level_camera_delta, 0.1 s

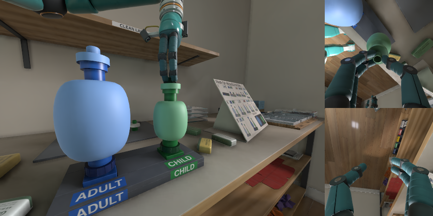R 413 56 148, 0 100 0, -67 0 75, 56, tips 0 -37 146, 12 36 147, -12 36 147. L 23 -49 296, 0 100 -3, 26 3 96, 9, tips 0 13 144, 12 -14 145, -12 -13 146. Base. Camera 183, 0 11 99, 100 0 0

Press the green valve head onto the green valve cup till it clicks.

R500499500500500500501t500500500i500500500m500500500 L499495500500500500491t500467480i500527487m500528486 B500500500
